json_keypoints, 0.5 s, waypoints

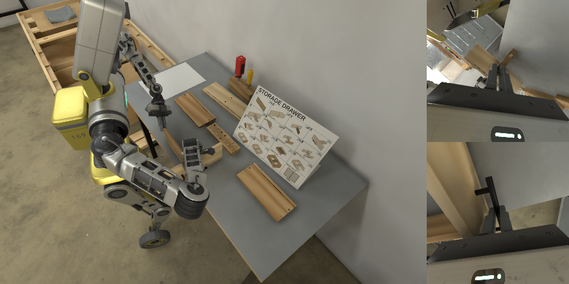R 303 -180 56, 0 -2 -100, 30 -95 2, 11. L 210 110 70, -3 -88 -47, 83 24 -50, 6. Base. Camera 239 -709 1001, 17 57 -80, 96 -28 0
{"right": {"points": [302.8, -178.5, 176.3, 298.5, -165.7, 56.0, 307.6, -195.2, 56.6]}, "left": {"points": [213.6, 216.1, 126.3, 220.8, 113.4, 63.1, 199.0, 107.3, 76.2]}, "base": [0.0, 0.0, 0.000]}

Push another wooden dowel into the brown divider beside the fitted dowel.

{"right": {"points": [301.7, -176.0, 176.3, 298.4, -166.7, 56.3, 304.3, -185.8, 56.3]}, "left": {"points": [218.1, 199.3, 124.4, 222.6, 95.6, 63.3, 205.8, 90.9, 73.4]}, "base": [-0.1, 0.0, 0.000]}
